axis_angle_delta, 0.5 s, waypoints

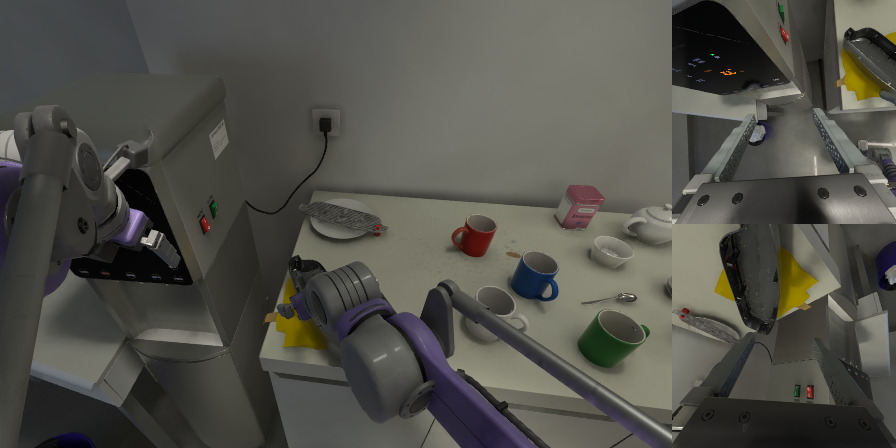R 428 105 350, 55 35 -76, -60 80 -7, 80. L 369 328 505, 45 22 -86, -1 -97 -25, 80. Camera 42 8 854, 77 7 -64, 9 -100 0

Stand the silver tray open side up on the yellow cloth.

done
